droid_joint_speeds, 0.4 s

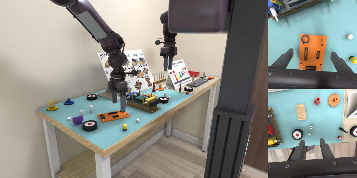R joints 97 62 -120 136 -70 -15 -18, 298 -221 182, 0 0 -100, -3 -100 0, 38. L joints 81 36 -126 110 -53 -20 -135, 339 153 54, 0 0 -100, -91 41 0, 98. Torso joints 854. Base. Camera -202 695 364, 61 -74 -29, -77 -64 1

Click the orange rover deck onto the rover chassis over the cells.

[0.00, 0.00, 0.00, 0.00, 0.00, 0.00, 0.00, 0.66, -0.16, -0.09, -0.05, -0.22, 0.16, -0.03, -0.12, 0.16, 0.000, 0.000, 0.000, 0.000]
